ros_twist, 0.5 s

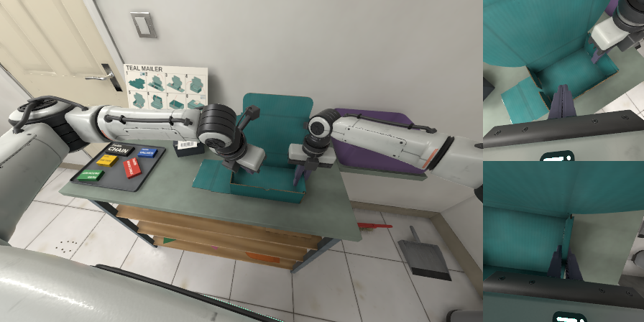R 539 -102 20, 1 0 -100, 8 -100 0, 9. L 475 70 119, 43 -18 -89, -32 -95 4, 0. Base. Head 14 47. Camera 146 19 513, 66 16 -73, 24 -97 0

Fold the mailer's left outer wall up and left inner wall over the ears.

right_twist: {linear: {x: 0.000, y: 0.000, z: 0.000}, angular: {x: 0.00, y: 0.00, z: 0.00}}
right_gripper: {position: 0.006}
left_twist: {linear: {x: 0.011, y: 0.215, z: -0.014}, angular: {x: 0.17, y: 0.53, z: 0.41}}
left_gripper: {position: 0.005}
cmd_vel: {linear: {x: 0.000, y: 0.000}, angular: {z: 0.000}}
head: {pan: 0.00, tilt: 0.00}
